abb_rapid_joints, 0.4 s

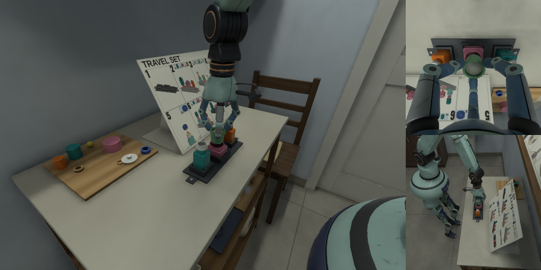R joints 15 32 119 3 25 -90, 411 -111 898, 1 0 -100, 31 95 0, 39, tips 0 -27 146, 25 14 147, -24 14 146. Torso joints 317. Base. Camera 115 239 1144, 62 -60 -50, -70 -72 1
MoveAbsJ [14.9,31.7,118.7,2.9,25.0,-89.6], vmax, fine, tool0;
g_MoveTo 39.5;
Set_thumb [0.0,-26.5,146.5];
Set_index [24.7,14.1,146.5];
Set_middle [-24.4,14.2,146.5];
Set_torso [316.7];
Set_base [0.0,0.0,0.0];

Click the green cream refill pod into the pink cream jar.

MoveAbsJ [14.9,34.7,118.4,3.2,22.4,-90.0], vmax, fine, tool0;
g_MoveTo 24.0;
Set_thumb [0.0,-20.0,144.4];
Set_index [16.8,9.9,143.7];
Set_middle [-15.9,8.6,143.0];
